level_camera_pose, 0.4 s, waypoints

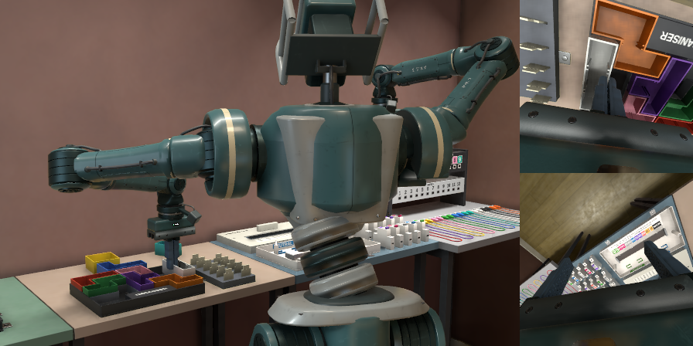R 335 200 1690, 0 100 0, -97 0 -24, 110. L -219 459 1518, 0 100 0, -80 0 -59, 1. Base. Camera 516, 0 15 99, 100 0 0
R584550673500600500403500476110 L445615630500600500420500441001 B500500500

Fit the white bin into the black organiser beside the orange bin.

L445617630500600500420500441000
